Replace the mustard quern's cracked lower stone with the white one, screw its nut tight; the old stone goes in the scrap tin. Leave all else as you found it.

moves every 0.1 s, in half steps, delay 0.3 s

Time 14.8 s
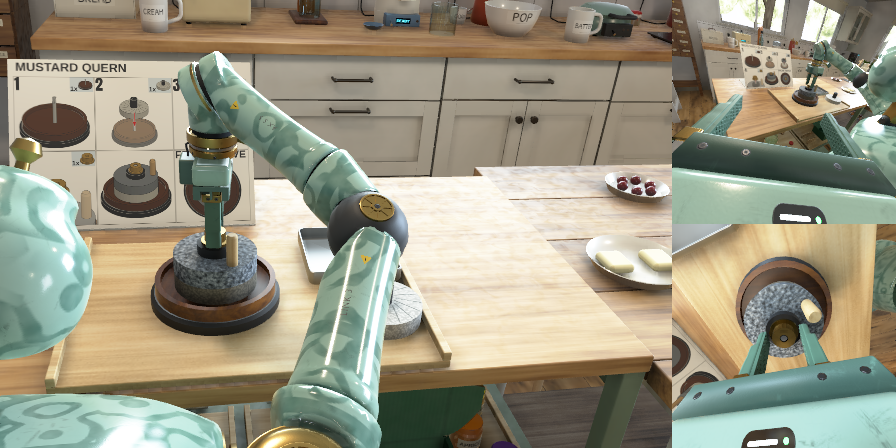C528 R466620468500600499508499400042e517590424 L366580350538508592592503462110e305622338

R499498498
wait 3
R501498497500500500460
R501498497500500500460
R501498497500500500471
hold
R499498498500476500500
R499498498500434500500
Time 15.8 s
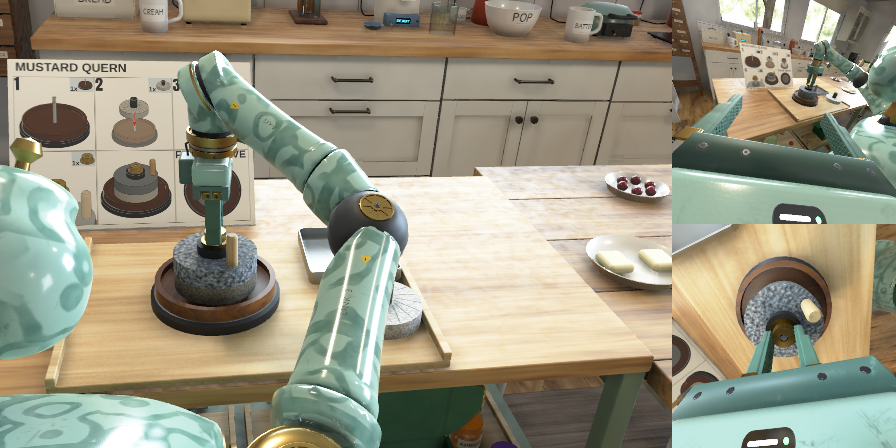C528 R466620468500600499508499400029e517590424 L366580350538508592592503462110e305622338

R499498498500404500500
R499498498500396500500
R500498500502394499500
R500496500502394499500
R500496500502394499500
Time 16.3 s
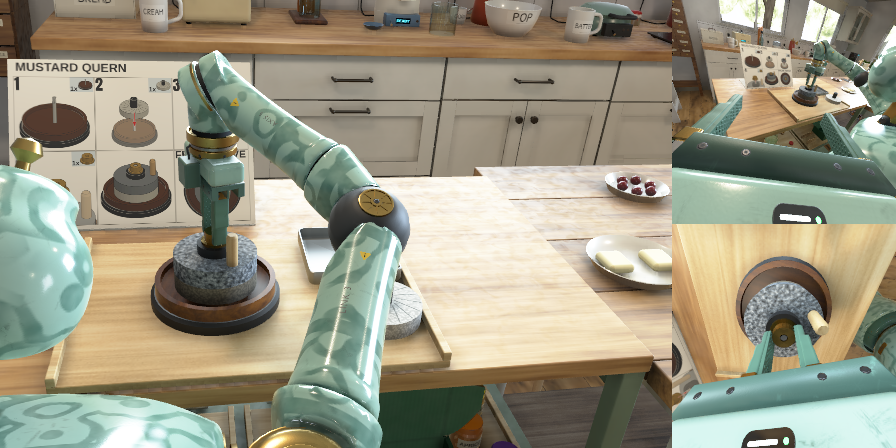C528 R466620468500600499564499423029e517588423 L366580350538508592592504462110e305622338

R500496500500394500500
R500496500500392500500
R498496501502392499500
R498496501502394499500
R498496501502394499500
